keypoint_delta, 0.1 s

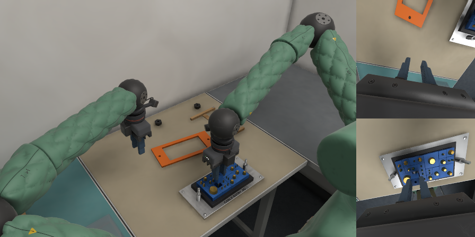R 123 758 688, 0 100 0, 80 0 60, 20. L -140 700 755, 0 100 0, 60 0 -80, 29. Camera 1653, -1 61 79, 100 1 0

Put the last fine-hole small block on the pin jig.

R500503499516500512485500489 L500500500
